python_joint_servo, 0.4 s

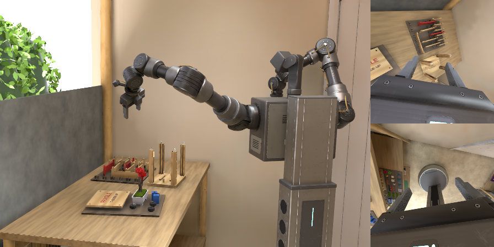R joints 148 8 -120 122 -41 38 -154, 379 -69 289, 0 0 -100, 0 -100 0, 110. L joints 54 137 -50 93 -60 46 -62, 206 722 375, 62 -5 -78, 48 -76 44, 68. Torso joints 677. Base. Camera -1728 924 618, 96 -23 -15, -22 -97 2
right.servo_j([2.584, 0.139, -2.098, 2.135, -0.720, 0.672, -2.691])
right.gripper.move(0.110)
left.servo_j([0.936, 2.383, -0.866, 1.619, -1.048, 0.804, -1.087])
left.gripper.move(0.068)
torso.move(0.677)
base.move(0.000, 0.000, 0.000)

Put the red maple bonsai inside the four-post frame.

right.servo_j([2.585, 0.139, -2.097, 2.136, -0.720, 0.672, -2.690])
left.servo_j([0.905, 2.427, -1.121, 1.446, -0.956, 1.081, -1.605])
